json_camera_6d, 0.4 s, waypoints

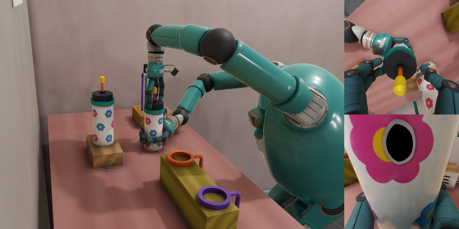R -93 93 1120, -55 35 -76, -84 -22 50, 9, tips 0 -14 142, 12 13 142, -12 12 142. L -66 -47 1106, -7 94 32, -25 30 -92, 78, tips 0 48 146, 12 -48 147, -12 -47 147. Base. Camera 527, 5 -94 -34
{"right": {"position": [-0.093, 0.093, 1.120], "rotation": [-0.004, -0.911, -0.411, -0.838, -0.222, 0.499], "gripper": 0.009, "thumb": [0.000, -0.014, 0.142], "index": [0.012, 0.013, 0.142], "middle": [-0.012, 0.012, 0.142]}, "left": {"position": [-0.066, -0.047, 1.106], "rotation": [0.967, 0.142, -0.212, -0.246, 0.299, -0.922], "gripper": 0.078, "thumb": [0.000, 0.048, 0.146], "index": [0.012, -0.048, 0.147], "middle": [-0.012, -0.047, 0.147]}, "base": [0.000, 0.000, 0.000]}

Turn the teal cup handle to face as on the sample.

{"right": {"position": [-0.093, 0.093, 1.120], "rotation": [-0.006, -0.912, -0.410, -0.838, -0.219, 0.500], "gripper": 0.000, "thumb": [0.000, 0.012, 0.129], "index": [0.012, 0.006, 0.140], "middle": [-0.012, -0.003, 0.138]}, "left": {"position": [-0.064, -0.046, 1.109], "rotation": [0.813, 0.249, -0.527, -0.578, 0.229, -0.783], "gripper": 0.090, "thumb": [0.000, 0.054, 0.145], "index": [0.012, -0.053, 0.147], "middle": [-0.012, -0.053, 0.147]}, "base": [0.000, 0.000, 0.000]}
